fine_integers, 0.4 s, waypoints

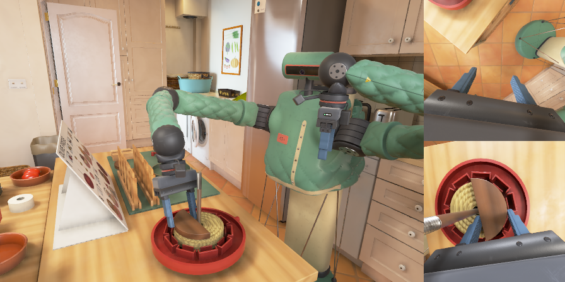R 832 157 85, 2 34 -94, 100 -7 -1, 56. L 492 341 261, 0 0 -100, -94 -34 0, 76. Base. Camera 1150 674 476, -60 -75 -28, -79 62 2
83199,15664,8467,-21023,-19658,-3606,5633,49246,34148,26095,-25713,18039,28,7572,0,0,0

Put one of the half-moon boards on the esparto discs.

83193,15644,8237,-21014,-19656,-3621,6934,49263,34138,26093,-25709,18037,28,7572,-1,-1,-1
